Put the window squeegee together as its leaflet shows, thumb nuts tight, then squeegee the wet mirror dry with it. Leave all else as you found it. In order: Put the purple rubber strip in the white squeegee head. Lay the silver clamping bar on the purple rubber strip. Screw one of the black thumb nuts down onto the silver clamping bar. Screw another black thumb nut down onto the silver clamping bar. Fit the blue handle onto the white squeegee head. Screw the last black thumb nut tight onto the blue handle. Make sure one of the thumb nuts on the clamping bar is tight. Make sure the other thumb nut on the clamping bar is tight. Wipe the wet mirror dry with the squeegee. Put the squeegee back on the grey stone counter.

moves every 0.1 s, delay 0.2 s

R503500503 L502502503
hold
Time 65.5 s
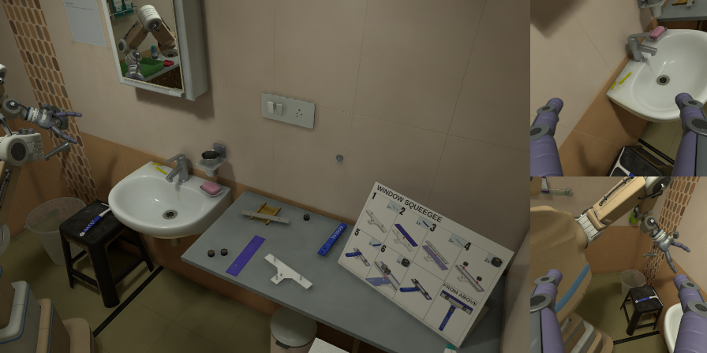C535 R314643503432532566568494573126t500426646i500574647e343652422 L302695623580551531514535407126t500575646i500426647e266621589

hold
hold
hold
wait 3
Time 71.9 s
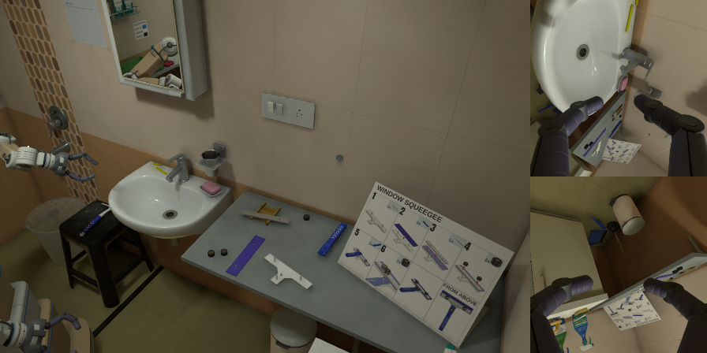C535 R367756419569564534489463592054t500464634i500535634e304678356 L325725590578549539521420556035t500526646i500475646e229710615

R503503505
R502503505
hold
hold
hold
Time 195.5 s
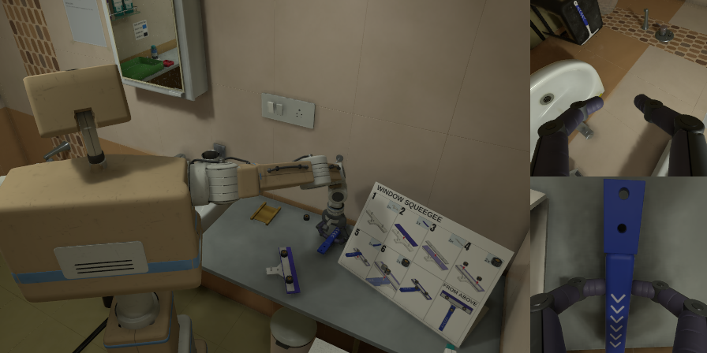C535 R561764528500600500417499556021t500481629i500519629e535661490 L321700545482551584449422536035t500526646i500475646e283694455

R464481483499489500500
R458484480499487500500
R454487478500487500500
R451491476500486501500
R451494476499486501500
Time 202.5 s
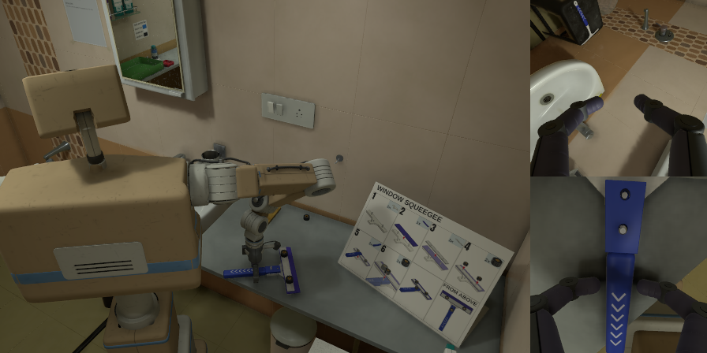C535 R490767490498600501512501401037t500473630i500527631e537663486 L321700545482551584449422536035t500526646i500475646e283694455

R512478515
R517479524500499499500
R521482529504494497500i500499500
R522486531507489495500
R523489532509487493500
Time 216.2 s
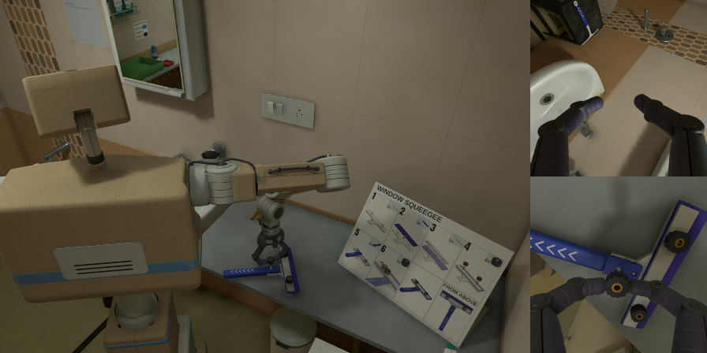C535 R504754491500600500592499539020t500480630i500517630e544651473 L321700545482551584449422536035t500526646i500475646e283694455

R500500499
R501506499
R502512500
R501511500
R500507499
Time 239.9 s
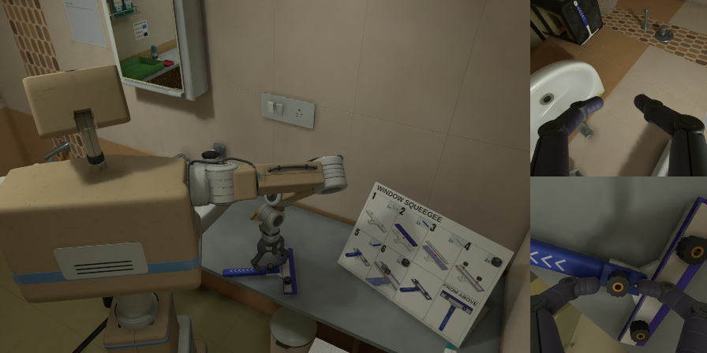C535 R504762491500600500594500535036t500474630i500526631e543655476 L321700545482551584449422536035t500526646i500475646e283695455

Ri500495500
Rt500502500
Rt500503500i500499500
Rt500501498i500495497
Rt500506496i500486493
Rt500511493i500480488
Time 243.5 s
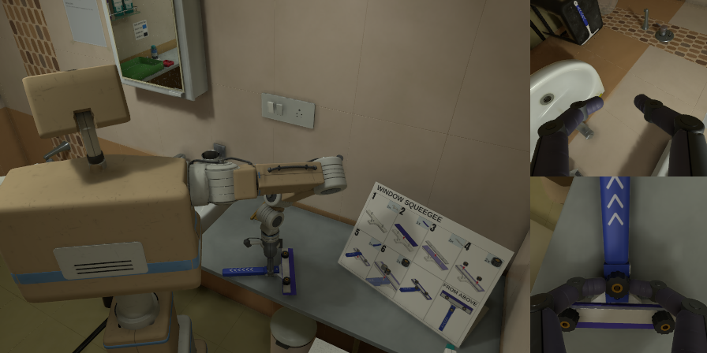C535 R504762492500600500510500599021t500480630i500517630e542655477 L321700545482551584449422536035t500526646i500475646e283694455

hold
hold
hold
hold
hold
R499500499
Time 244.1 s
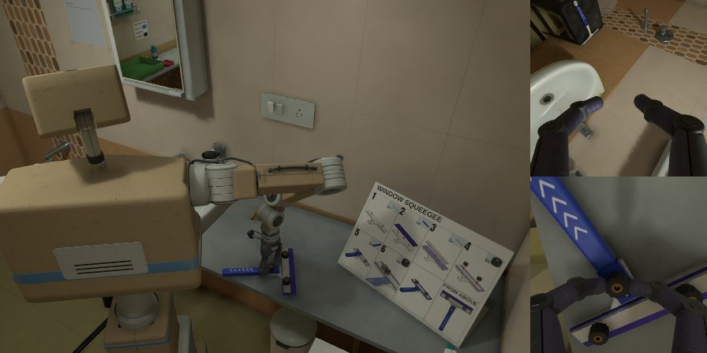C535 R504762492500600500553500585021t500480630i500517630e542655476 L321700545482551584449422536035t500526646i500475646e283694455

hold
R500500499
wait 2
R499499499500498500500t500501499i500497499
R499499499500493500500t500500501i500499500
R499498499500475500500t500498500i500502500
R499498499500457500500t500496500i500504500
R498498500500449500500t500491501i500510500
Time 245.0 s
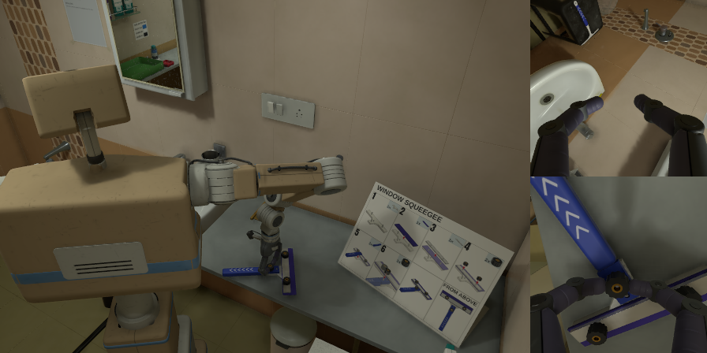C535 R504762492500600500549500587021t500479630i500517630e542655476 L321700545482551584449422536035t500526646i500474646e283694455

R498497500501449500500t500494500
R498497499501448500500t500497500i500506500
R499499499500448500500
R499499499500448500500t500501500
R499499499500447500500e499498504
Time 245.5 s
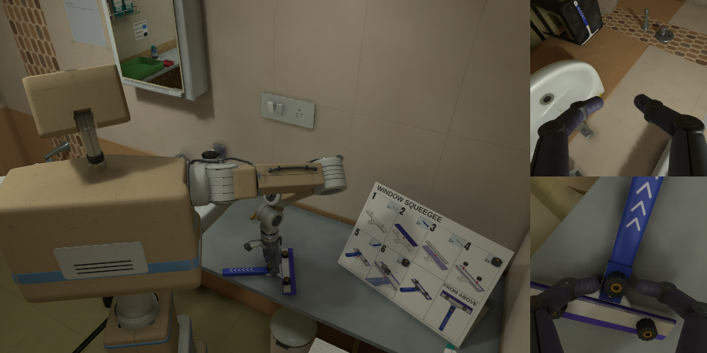C535 R503762492500600500462500592039t500472630i500527630e542656476 L321700545482551584449422536035t500526646i500475646e283694455

R499499498500448500500
R499499498500447500500
R499499498500448500500
R499498498500448500500
R499498498501449500500
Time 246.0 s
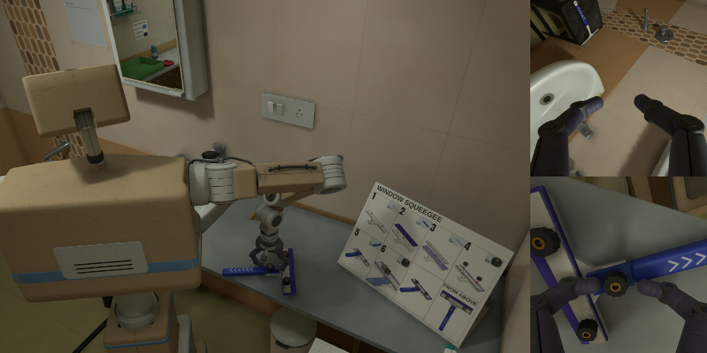C535 R503762491500600500402500518038t500473630i500527630e542655477 L321700545482551584449422536035t500526646i500475646e283694455

R500499498501448500500
R500499498500448499500
R500499498500449499500
R501499499500448500500
R501499499500447500500e501497502
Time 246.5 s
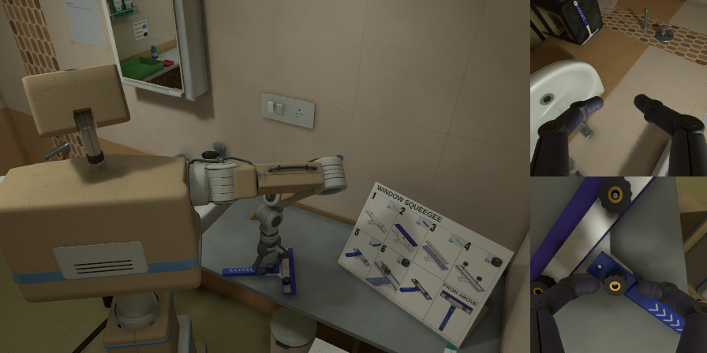C535 R503762491500600500431500427038t500473630i500527630e542655477 L321700545482551584449422536035t500526646i500475646e283694455

R500498499501448500500
R500498499501449500500
R501499498500449500500
R501499499500448500500
R501499500500447500500
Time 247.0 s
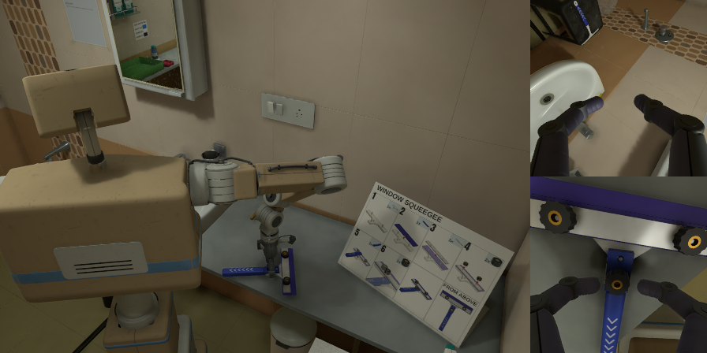C535 R503762491500600500523500403038t500473630i500527630e542655476 L321700545482551584449422536035t500526646i500475646e283694455

R500499500500449500500
R500499500500448500500
R500500500500449500500
R500500499501448500500e499498503
R499500499501451500500
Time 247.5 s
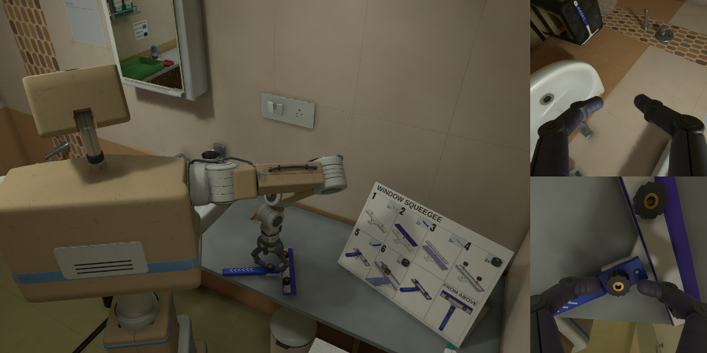C535 R504762491500600500594500466038t500473630i500527630e542655476 L321700545482551584449422536035t500526646i500475646e283694455

R499499500500470500500
R500499499500490500500
hold
R500499499500500500500
Rt500505500i500495500
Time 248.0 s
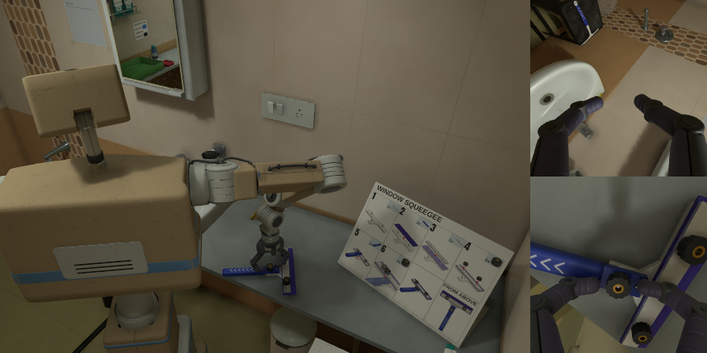C535 R504762491500600500595500531038t500473630i500527630e542654477 L321700545482551584449422536035t500526646i500475646e283694455

hold
R499498499i500495500
Rt500502500i500495500
Rt500502500i500495500
Rt500502500i500495500
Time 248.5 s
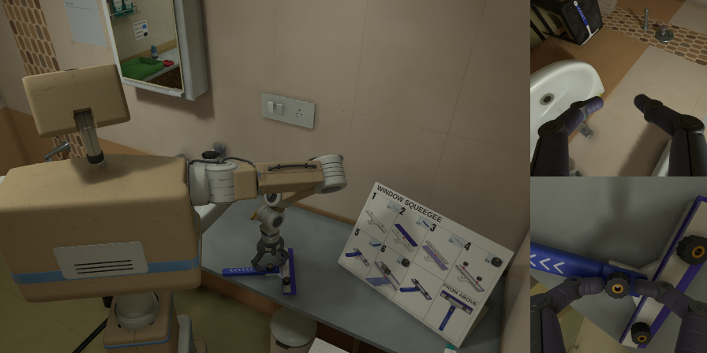C535 R504762491500600500595500531029t500477630i500523630e542654477 L321700545482551584449422536035t500526646i500475646e283694455

Rt500503500i500495500
Rt500501500i500501500
Rt500506496i500489494
Rt500513492i500478486
R500499499500504500500t500518488i500471479
R500499499500523500500i500473481
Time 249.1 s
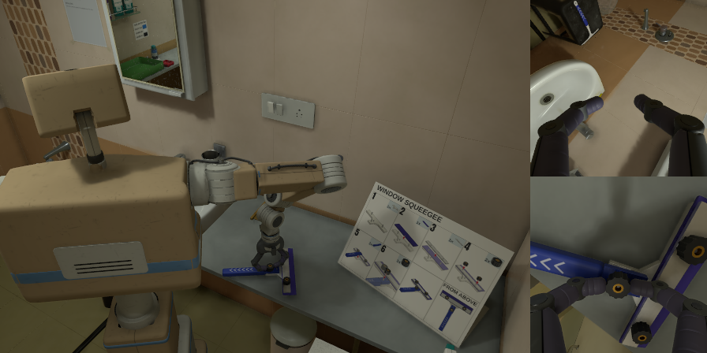C535 R504762491500600500595500531021t500480629i500518630e542654477 L321700545482551584449422536035t500526646i500475646e283694455

R500500498500543500500t500519489i500471480
R499499498500553500500
R499499498500555500500
R500499498500554500500
R500499498500555500500
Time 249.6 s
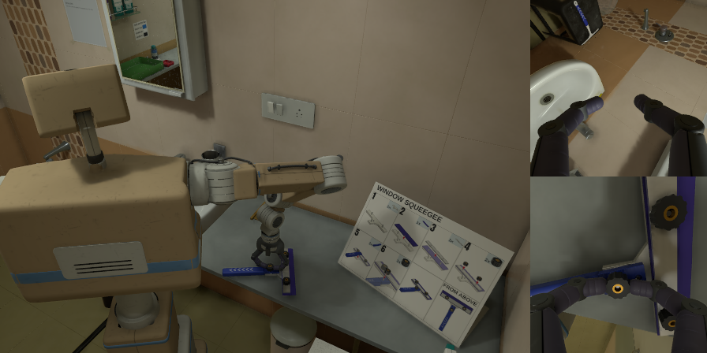C535 R504762491500600500594500467020t500481630i500517630e542655477 L321700545482551584449422536035t500526646i500475646e283694455

R499499498500555500500
R499499498500554500500
R499499499500555500500
R499499499500555500500e499499504
R499500499500554500500
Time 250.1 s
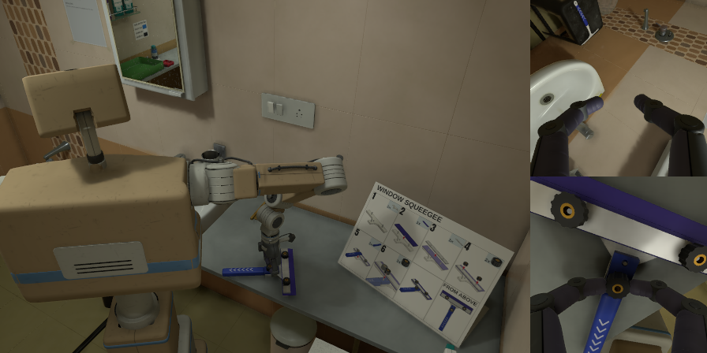C535 R503762491500600500519500402020t500481630i500517630e542655476 L321700545482551584449422536035t500526646i500475646e283694455

R499500500500554500500
R499501500500554500500
R499502500500555500500
R499502500500554500500
R499503500500551500500
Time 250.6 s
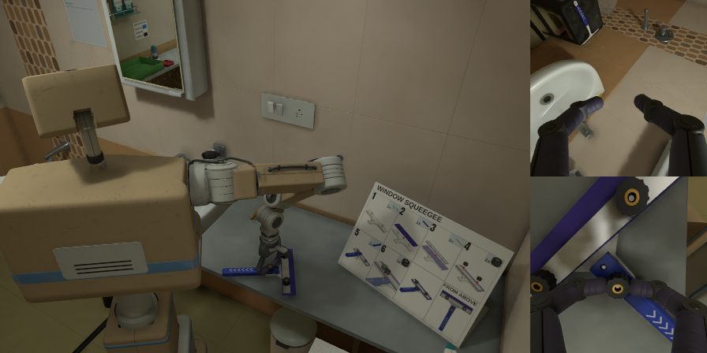C535 R503762491500600500425500434020t500481629i500517630e542655477 L321700545482551584449422536035t500526646i500474646e283694455

R499503500500543500500
R499502500500530500500
R500502500500516500500
hold
hold
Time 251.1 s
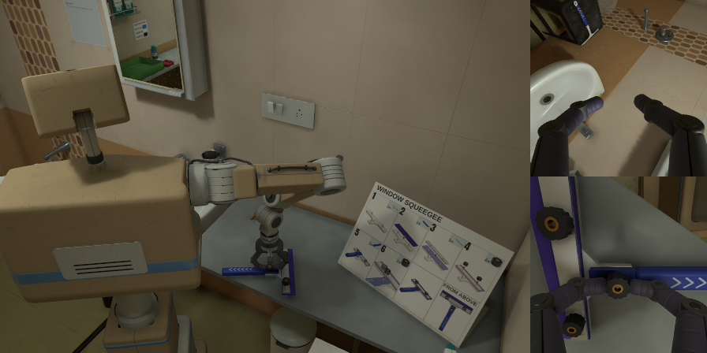C535 R503763491500600500400500504020t500481629i500517630e542656477 L320700545482551584449422536035t500526646i500475646e283694455

R500500499
R498498500
R490497505
R481498511t500517489i500473482e490506525
R477498513500499500500t500514492i500477486
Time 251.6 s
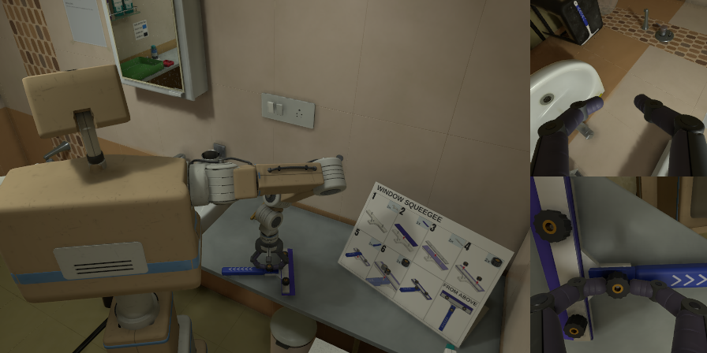C535 R502762491500600500400500506020t500481630i500517630e542656477 L321700545482551584449422536035t500526646i500475646e283694455

R476498513t500510494i500482490
R476498513t500508496i500485493
R476498513501499500500
R476498513
R476498513500499500500
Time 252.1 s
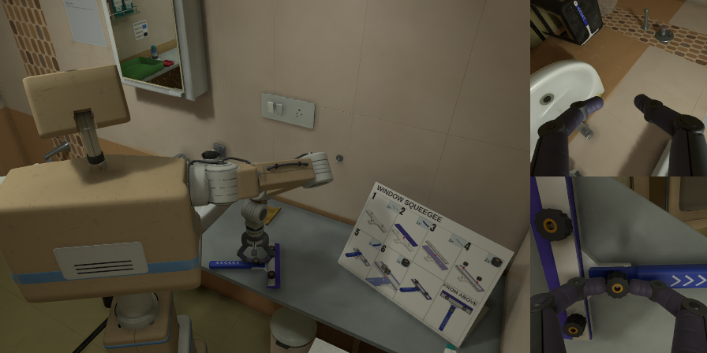C535 R489762499500600500400500505020t500480630i500517630e535660491 L321700545482551584449422536035t500526646i500475646e283695455

R476499513
R477499513
R477498513
R476499513500499500500
R476499513
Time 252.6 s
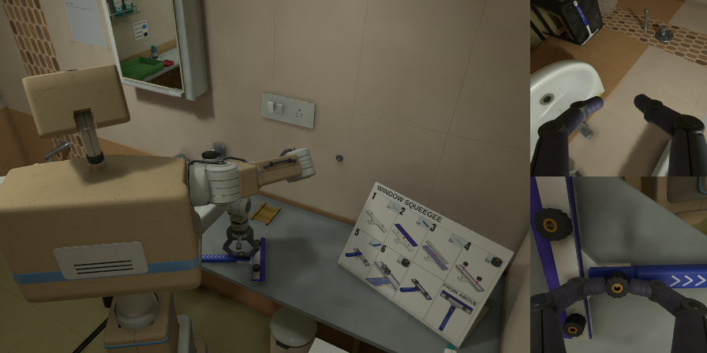C535 R477762507500600500400500504020t500480630i500517631e524664503 L320700545482551584449422536035t500526646i500475646e283695455

R478498512
R488499507
R496499501
hold
hold
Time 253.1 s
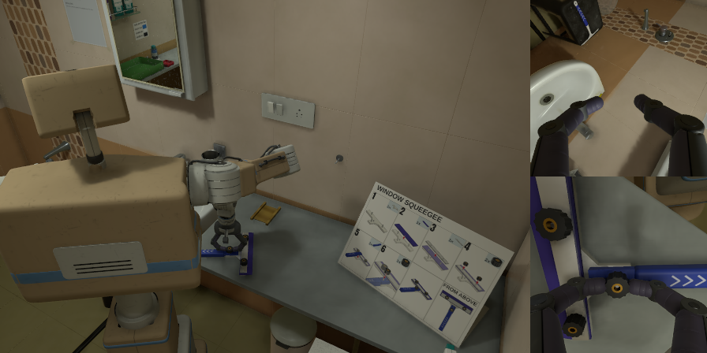C535 R467762513500600500400500503020t500480630i500516631e513666512 L320700545482551584449422536035t500526646i500475646e283694455

hold
hold
R501499499
R502499499
hold
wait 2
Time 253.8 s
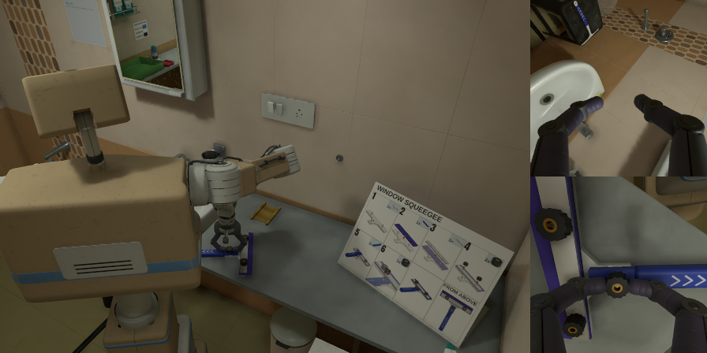C535 R467762512500600500400500503020t500480630i500517631e514666512 L320700545482551584449422536035t500526646i500475646e283694455

Rt500505498i500492497
Rt500500501i500499500
Rt500498500i500502500
Rt500496500i500504500
Rt500492499i500509499
Ri500509500
Rt500498500i500505500
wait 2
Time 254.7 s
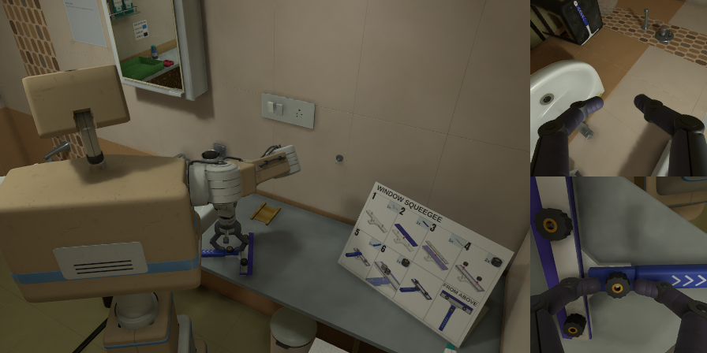C535 R467762512500600500400500503036t500472630i500524631e514666512 L320700545482551584449422536035t500526646i500475646e283695455

hold
R500491499
R500479499
R500466500e501476506
R500457499e499464509
R501464499e498470506
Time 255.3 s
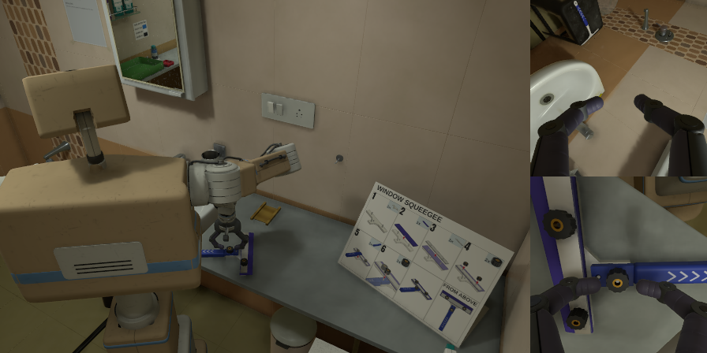C535 R467758512499600500400499503036t500473630i500526631e514664512 L320700545482551584449422536035t500526646i500474646e283694455

R501482499
hold
hold
hold
hold
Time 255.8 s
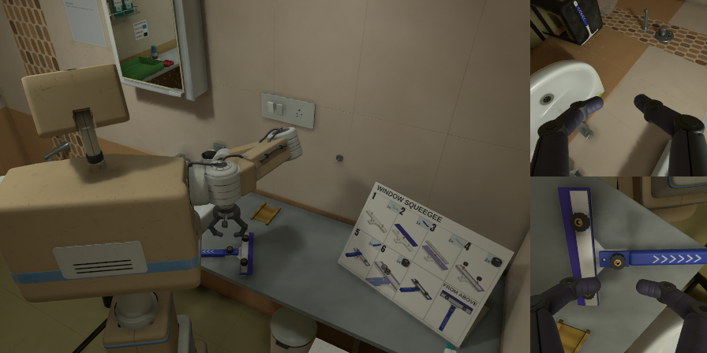C535 R467745512500600500400500503036t500473630i500526631e515652514 L320700545482551584449422536035t500526646i500475646e283694455

R499499499
hold
hold
hold
B500502496
B501507486
